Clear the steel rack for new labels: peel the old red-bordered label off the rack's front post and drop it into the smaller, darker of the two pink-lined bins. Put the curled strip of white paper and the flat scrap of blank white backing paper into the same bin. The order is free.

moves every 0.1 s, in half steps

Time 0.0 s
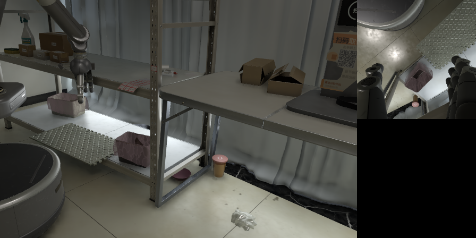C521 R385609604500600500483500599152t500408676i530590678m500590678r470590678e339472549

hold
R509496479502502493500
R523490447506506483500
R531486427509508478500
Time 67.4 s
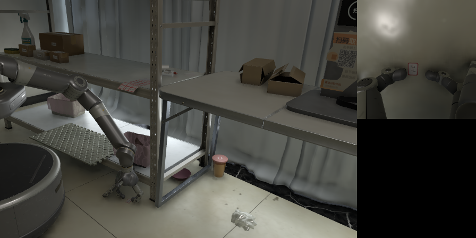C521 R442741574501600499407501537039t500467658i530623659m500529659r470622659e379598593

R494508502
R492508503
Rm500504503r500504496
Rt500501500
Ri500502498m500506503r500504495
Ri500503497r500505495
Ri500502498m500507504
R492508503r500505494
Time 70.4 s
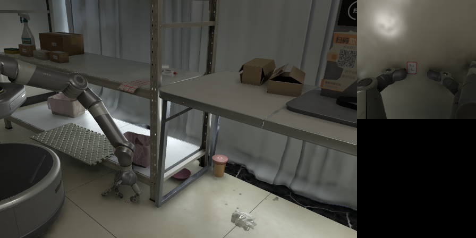C521 R440740575501600500407501537043t500467658i530623658m500534662r470623659e378597595

Rm500508503r500504497
hold
Rm500505502r500501499
Rm500504502
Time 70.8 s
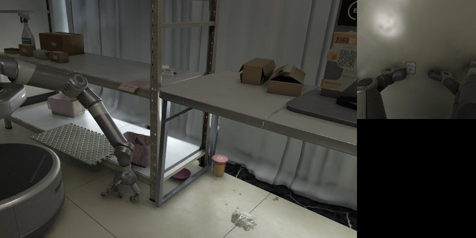C521 R439740575501600500407501538045t500467658i530623658m500536662r470625656e377596595

R496504500t500494503m500512506
R496498500t500490509m500516510
R499490498t500492508m500517511
R509490495m500515509
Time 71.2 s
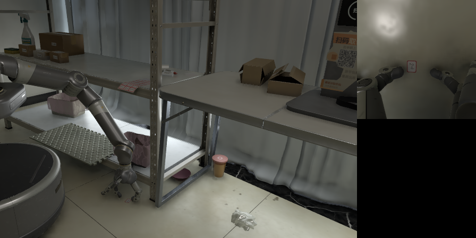C521 R440738574501600500407501538062t500459665i530623658m500544670r470625657e378595596

R516494492501500502500t500498502
R512498493
R503500497t500500499m500502501
Rm500498499
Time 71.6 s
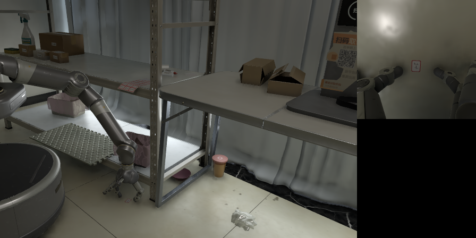C521 R442737573500600500407500538071t500457667i530623658m500551674r470625657e379594594

Rt500500499m500496498
R500500500m500494498
Rm500493497
Rm500494497
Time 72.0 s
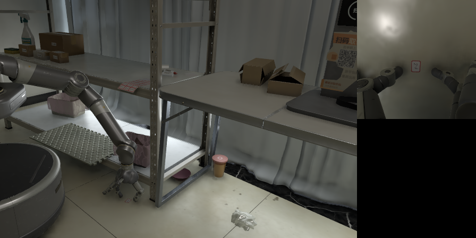C521 R442737573500600500407500538063t500457666i530623658m500544671r470625657e379594594

Rt500502498i500501499m500492493
Rt500511492m500486490
Rt500510492i500502498m500488492
Rt500508494m500490496
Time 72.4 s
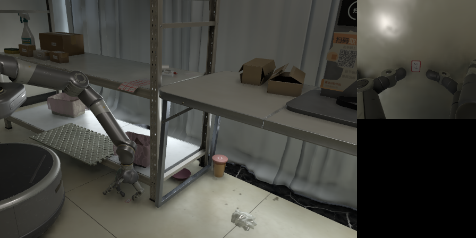C521 R442737573500600500407500538040t500467659i530622659m500530661r470625657e379594594

Rm500493499
Rt500503499m500494499
Rt500503501
Rt500504501
